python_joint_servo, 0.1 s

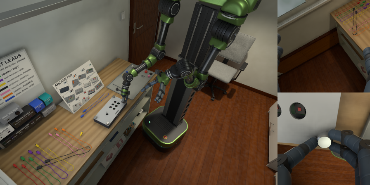R joints 3 -1 76 32 -45 128, 496 -199 63, 0 0 -100, -85 -53 0, 15, tips 0 -17 144, 12 15 145, -12 15 146. L joints 0 8 133 34 -98 69, 598 166 522, 85 5 -53, -16 -93 -34, 126, tips 0 75 145, 12 -75 147, -12 -74 146. Torso joints 825. Base. Camera 1092 573 1184, -49 -50 -72, -76 65 7
right.servo_j([0.048, -0.013, 1.323, 0.552, -0.785, 2.241])
right.gripper.move(0.015)
right.move_thumb(0.000, -0.017, 0.144)
right.move_index(0.012, 0.015, 0.145)
right.move_middle(-0.012, 0.015, 0.146)
left.servo_j([-0.001, 0.144, 2.319, 0.599, -1.708, 1.201])
left.gripper.move(0.126)
left.move_thumb(0.000, 0.075, 0.145)
left.move_index(0.012, -0.075, 0.147)
left.move_middle(-0.012, -0.074, 0.146)
torso.move(0.825)
base.move(0.000, 0.000, 0.000)

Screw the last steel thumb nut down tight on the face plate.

right.servo_j([0.059, -0.007, 1.321, 0.588, -0.826, 2.162])
right.gripper.move(0.001)
right.move_thumb(0.000, -0.009, 0.141)
right.move_index(0.012, 0.009, 0.143)
right.move_middle(-0.012, 0.010, 0.144)
left.servo_j([-0.001, 0.143, 2.320, 0.599, -1.707, 1.201])
left.move_index(0.012, -0.074, 0.147)
